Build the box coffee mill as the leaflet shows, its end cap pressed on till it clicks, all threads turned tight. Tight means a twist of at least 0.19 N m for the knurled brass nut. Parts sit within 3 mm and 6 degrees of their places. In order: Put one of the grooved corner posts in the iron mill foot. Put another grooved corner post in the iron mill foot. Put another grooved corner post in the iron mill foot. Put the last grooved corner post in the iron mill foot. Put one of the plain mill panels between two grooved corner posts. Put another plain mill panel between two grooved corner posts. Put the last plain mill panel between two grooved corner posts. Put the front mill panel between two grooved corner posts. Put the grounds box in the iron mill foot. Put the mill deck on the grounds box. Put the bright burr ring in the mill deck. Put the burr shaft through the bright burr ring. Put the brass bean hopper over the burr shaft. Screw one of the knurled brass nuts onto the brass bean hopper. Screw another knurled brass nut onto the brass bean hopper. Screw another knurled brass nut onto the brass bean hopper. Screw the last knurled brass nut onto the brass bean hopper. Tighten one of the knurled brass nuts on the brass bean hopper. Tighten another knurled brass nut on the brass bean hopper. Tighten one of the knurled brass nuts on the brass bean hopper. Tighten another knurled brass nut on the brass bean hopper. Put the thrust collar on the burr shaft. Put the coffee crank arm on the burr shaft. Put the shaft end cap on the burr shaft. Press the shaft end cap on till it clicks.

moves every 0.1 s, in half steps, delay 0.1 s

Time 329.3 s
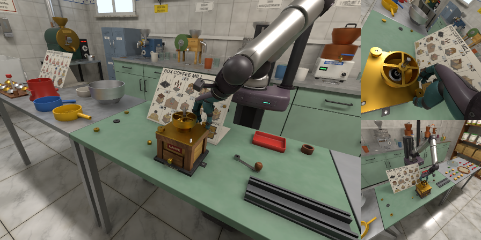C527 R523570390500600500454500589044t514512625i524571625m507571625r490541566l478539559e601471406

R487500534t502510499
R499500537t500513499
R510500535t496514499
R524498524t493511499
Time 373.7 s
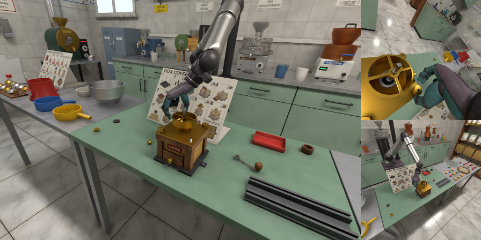C527 R500570401500600500401500488039t513518624i524572625m507572625r490541566l479539560e556466473

Rt504502500
R497500501t503503500
R494500492t501504500
R490500484t500504500
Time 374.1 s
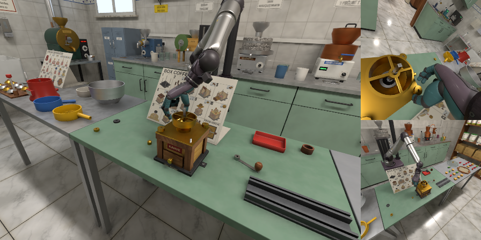C527 R499570401500600500401500488038t517518625i524572625m507572625r490541566l479539560e555467472

R483500482t500505499
R473500485t500507499
R468498494t500508499
R465498504t499510499
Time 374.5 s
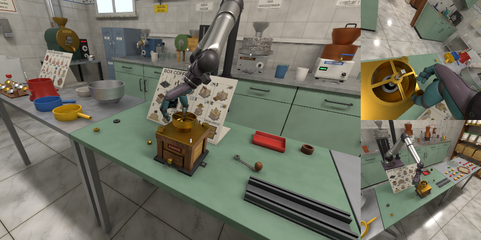C527 R497571397500600500401500488041t518516625i524572625m507572625r490541566l479539560e554468470

R468498515t497511498
R475498526t495510498
R487498534t492506499
R501498536t493501500
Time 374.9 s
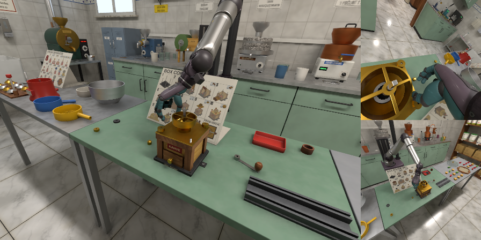C527 R492570399500600500401500488028t518528623i524572625m507572625r490541566l479539560e552467470

R514500530t495497500
R522500522t497495500
R528498511t499494501
R531498502t500493501
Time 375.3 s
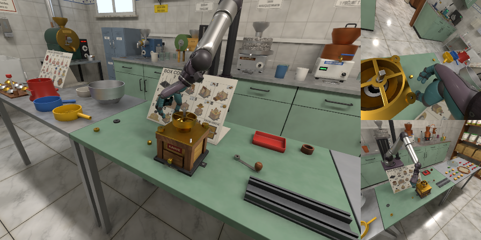C527 R494570404500600500401500488028t512529623i524572625m507572625r490541566l479539560e554465473

R529500488t502492502
R522500478t503492501
R511500472t505494501
R498498472t507497501
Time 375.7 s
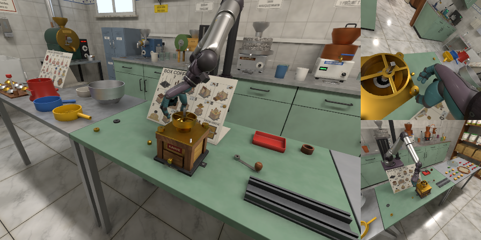C527 R499571402500600500401500488037t509520624i524572625m507572625r490541566l479539560e556467472

R485498476t507500501
R474498483t505503500
R468498494t503505500
R467498504t501508499
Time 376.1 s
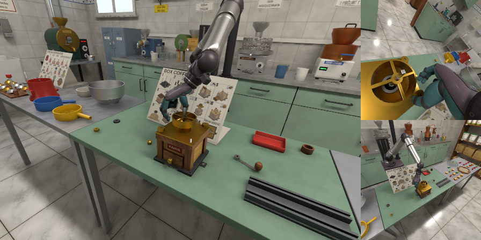C527 R497571397500600500401500488042t518514625i524572625m507572625r490541566l479539560e554468470

R470498516t499510499
R476498524t496511499
R488498532t493508499
R497498537
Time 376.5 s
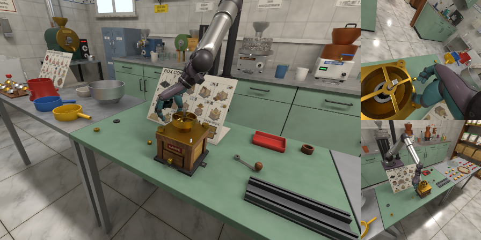C527 R492571399500600500401500488033t524523624i524572625m507572625r490541566l479539560e552467470

R512498533t489501500
R523500526t492496500
R532500512t494494501
R531500502t498493501
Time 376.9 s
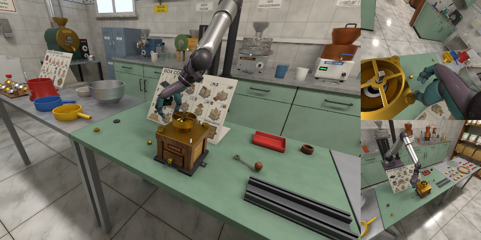C527 R494570404500600500401500488028t512529623i524572625m507572625r490541566l479539560e554465473

R527500488t500493501
R521500479t503494501
R510498474t505496501
R498498472t507498501
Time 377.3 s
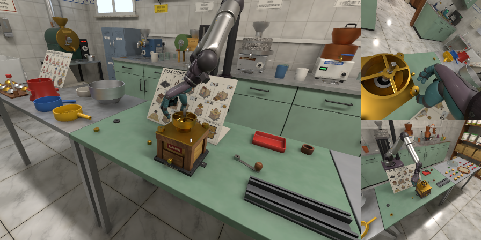C527 R499571402500600500401500488036t508520624i524572625m507572625r490541566l479539560e556467472

R482498477t507501500
R474498483t506503500
R466498495t504506499
R465498504t502509499
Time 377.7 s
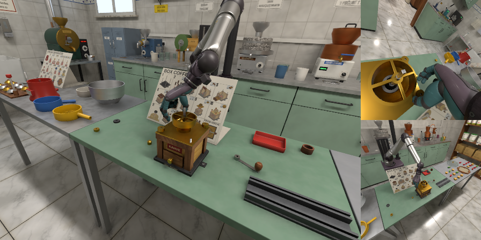C527 R497571397500600500401500488042t516514625i524572625m507572625r490541566l479539560e554468470

R468498515t500510499
R473498525t497510499
R487498534t494507499
R496498539
